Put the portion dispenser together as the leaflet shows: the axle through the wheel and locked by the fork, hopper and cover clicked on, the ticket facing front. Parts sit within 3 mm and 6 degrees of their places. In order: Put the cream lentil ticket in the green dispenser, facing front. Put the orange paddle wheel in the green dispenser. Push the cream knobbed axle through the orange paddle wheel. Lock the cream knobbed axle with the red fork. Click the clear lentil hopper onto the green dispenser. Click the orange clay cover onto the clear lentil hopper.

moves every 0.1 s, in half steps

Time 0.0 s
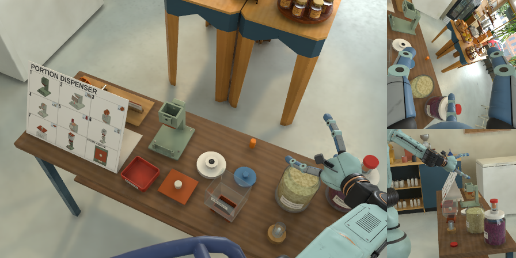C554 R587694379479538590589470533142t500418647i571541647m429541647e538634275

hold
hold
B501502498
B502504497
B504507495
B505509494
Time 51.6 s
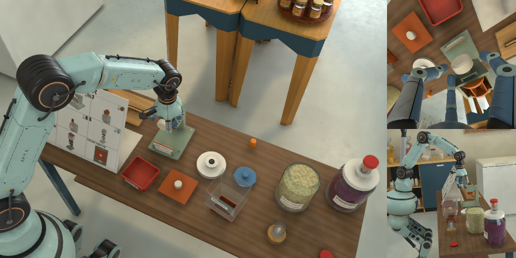C554 R487754437501600502499498600051t500484646i559533647m485508647e422653392

Rt500501500i503501500m500503500
Ri504502500m505500499
Rm509497498
R499500502i503502500m508496498
Rm508495497
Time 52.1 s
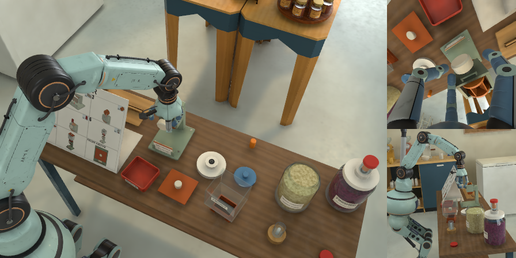C554 R487754437501600502499498600052t500485646i565536647m489507646e422653392

Rt500497500i494498500m497502500
R500494500i489495500
R500486500i490495500
R500472500i490495500
R499458502i490494500
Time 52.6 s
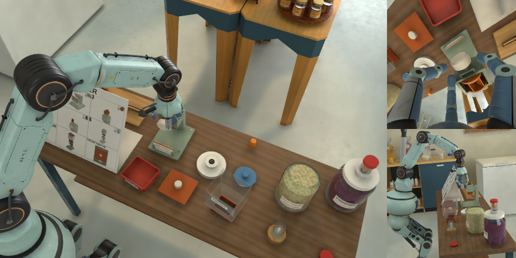C554 R487750437501600502499498600047t500482646i552530647m485509646e421652392

R494446506505502498500i490494500m499500500
R489442517513504498500i490494500
R478444531522506498500i490494500
R471450548527508497500i490494500
R461462563530508499500i489494500
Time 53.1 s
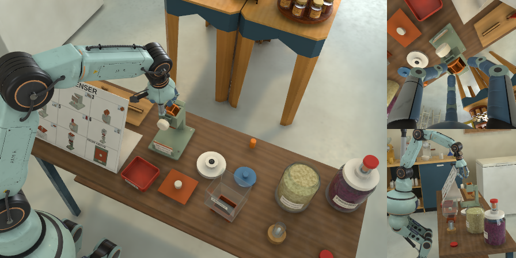C554 R482735446505598519504481598036t500482646i536521647m484509646e414646387

R455476573532508499500i489494500
R452492579531508501500i489494500
R448506581529508505500i489494500
R445520584526506510500i489494500
R447530580520506513500t500501500i498499499m502499499
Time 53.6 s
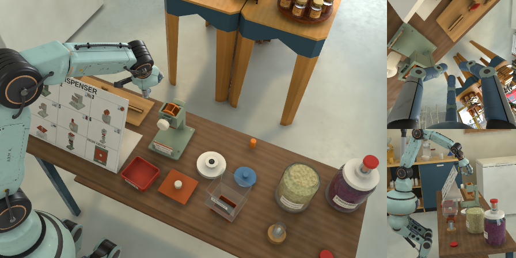C554 R469735467503591542511458590025t500482646i522513647m484509646e408644387

R449538577514506517500t500507497i493496496m509495496
R448548574509506521500t500501500i497498499m501499500
R447556567503504524500t500504498i491495497m506497497
R446562561496504528500t500507497i487492495m510495495
R445566550492506532500t500497501i503501501m497502501
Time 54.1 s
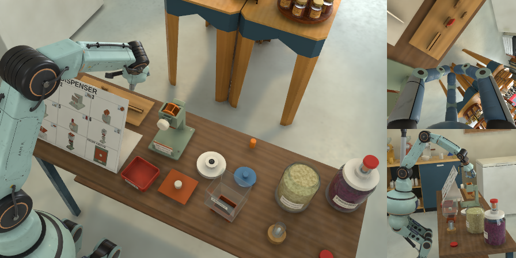C554 R453750487485588545526460588003t500490643i510506642m494504642e412652399

R451566539487506532500t500494503i504502504m492504504
R455564532485504531500t500493503
R456564526484504530500
R461560522483506532500
R463558518481506531500
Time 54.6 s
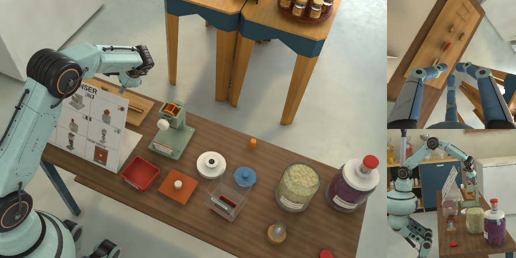C554 R440767494462587532539483590020t500482647i516509647m485509647e419666412

R466554516483506527500
R473546512485506524500
R482530508489504517500
R490518506492502510500
R494508503
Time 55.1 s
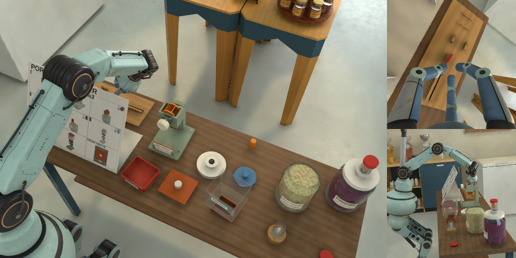C554 R434776497450583524544501590020t500482647i516509647m485509647e423679420

hold
R500500500
hold
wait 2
R496506500
R488512500
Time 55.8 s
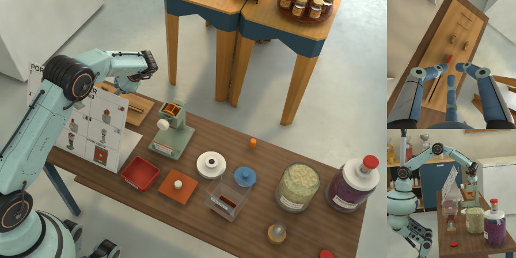C554 R433776497450583524544501590020t500482647i516509647m485509647e423679421

R480522503
R477528505
R477530508
R482528508503500499500
R485522506
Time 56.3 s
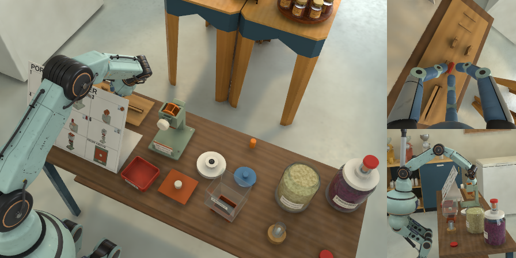C554 R428784498450583525544500590020t500482647i516509647m485509647e421682423

R491514504500500500500
hold
hold
hold
Rt500505500i495497500m505498500
hold
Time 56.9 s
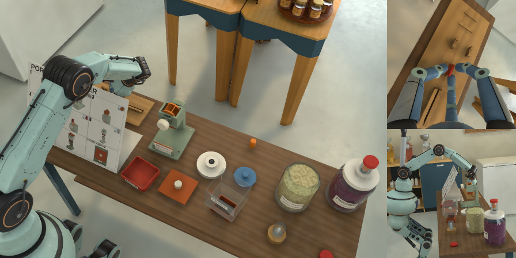C554 R427785499450583525544500590015t500485647i514508647m487508647e421683424

Rt500505500i494497500m505497500
Rt500505500i494497499m505497500
Rt500505500i494497499m505497500
Rt500500499i499499499m505497499
Rt500499499m506496499
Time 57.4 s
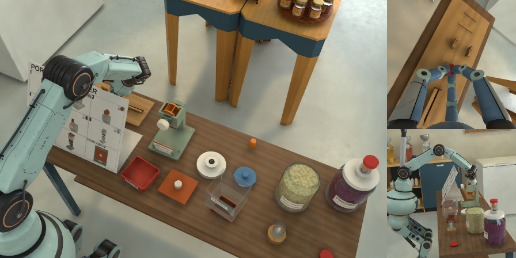C554 R427785499450583525544500590005t500488647i508506647m492506648e421682424

Rt500507497i493495496m506495496
Rt500513495i487492493m512492492
Rt500516492i483490489m516490488
hold
hold
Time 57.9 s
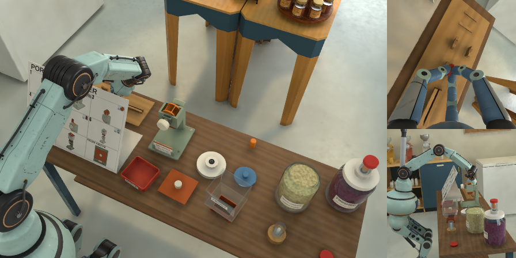C554 R427785499450583525544500590001t500490647i506505646m494505647e421683424

R500494500t500514493
R500486500m515490489
R501474498
R504462497
R510444494
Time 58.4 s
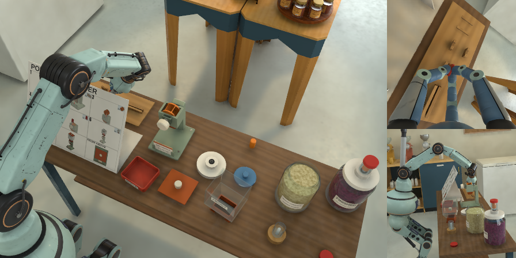C554 R428778498450583525544500590001t500490647i506505646m494505646e420679422

R517432486
R529424472
R541422463
R551422457
R556426453
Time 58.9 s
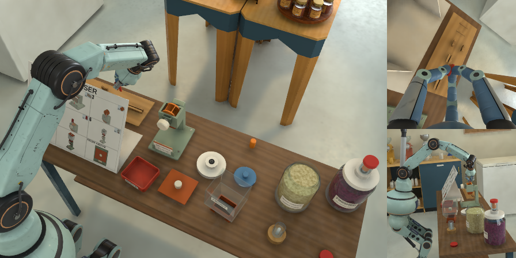C554 R438757489450583525544500590001t500490647i506505646m494505646e421669413

R557432449
R559436446
R562440445
R566442443
R567444441
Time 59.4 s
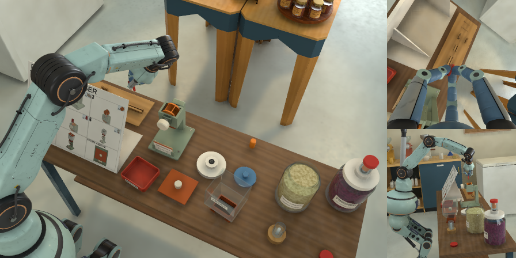C554 R455740474450583525544500590001t500490647i506505646m495505646e425662403

R567448441
R570454438
R571464437
R574474436
R574488436t499514492m514490490
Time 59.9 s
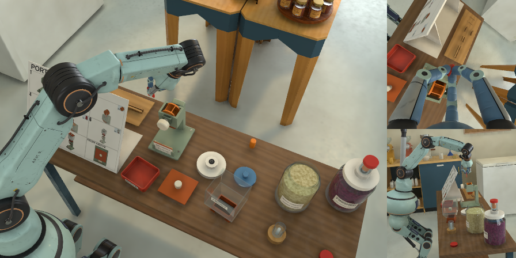C554 R474730457450583525544500590001t500490647i506505646m494505646e433663396

R568506439
R558524448
R544536462
R526538478500500500500
R513530489
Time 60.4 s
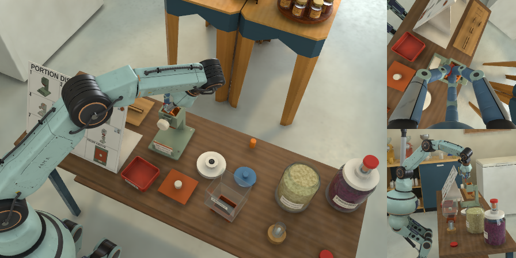C554 R487737446449583525544500590001t500490647i506505646m494505647e442669393

R502518496
hold
hold
hold
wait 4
R500502500
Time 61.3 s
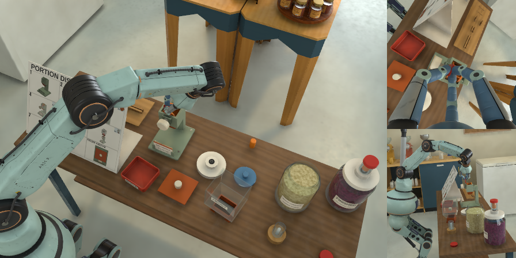C554 R487739446450583525544500590001t500490647i506505646m494505647e442670393

R500504500497500501500
R497508501495500504500t499515492m513490491
R497510501494500506500
R497510501
R499510502
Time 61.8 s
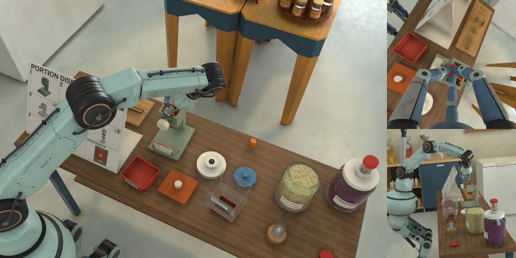C554 R486741446447582522544504590001t500490647i506505646m494505647e443672394

R501508503
R503504504
R503506504t499515492m513490490
R501510503t499515492
R500514500t499515492
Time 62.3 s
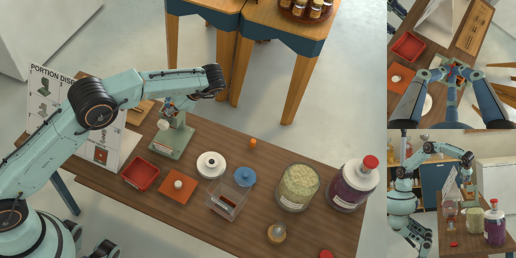C554 R486743447447582522544504590001t500490647i506505646m494505647e444673394

R498518499t499515492m514490490
R498518499t499515492
R500514500t499514492m513490490
Rt499514492
R500504500t498515492m512491491
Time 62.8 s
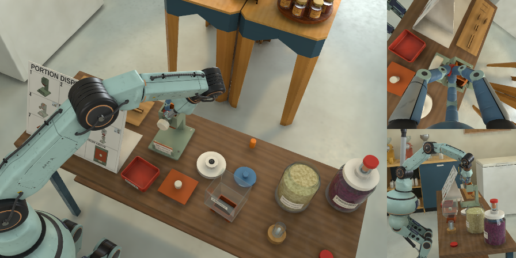C554 R486746446447582522544504590000t500490647i506505646m495505646e444674395

Rt498515492
Rt498515492m512491492
Rt499513493i487491491m511492493
Rt499506497i494496496m505496497
Rt500499500i501500500m499500500
Rt500497500i502501500m498501500
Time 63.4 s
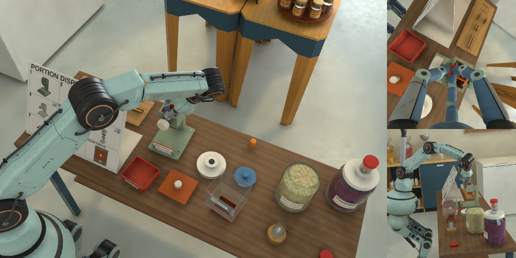C554 R486746446447582522544504590003t500488647i508505646m494505646e444674395

Rt500496500i503502500m496502500
hold
Rm496503501
Rm495503502
Rt500501500m495503502
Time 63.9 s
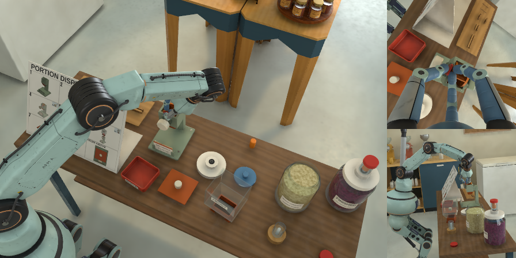C554 R486747446447582522544504590008t500485647i510507646m493506644e444674395

R505492498m494504503
R515480494m494504503
R523468492i501500500m496502501
R526460489i502500500m499499500
R521468491
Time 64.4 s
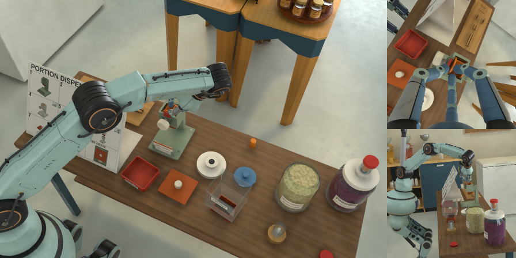C554 R491739445448582522544504590012t500486647i511507646m487508647e446676394

hold
hold
hold
R505494496501500498500t500498500i502501501m498500500
R511486488501500494500t500486500i513507501m488506500
R518478476504502484500t500475500i523513501m478512500
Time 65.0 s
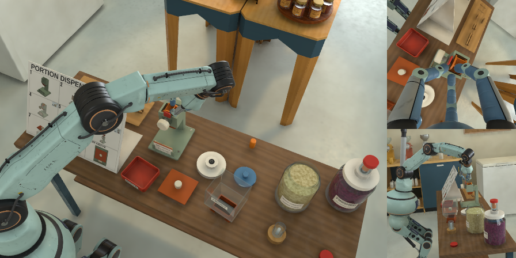C554 R492738444448583522544504590015t500485647i513508647m487508647e447675392

R524472461508506477500t500471500i530517500m470517500
R526470444512508470500t500464499i533519499m467519499
R529474434514508467500t500461499i534519499m466520499
R527482426513508464500t500469499i528516499m472516499
R525490420512510466500
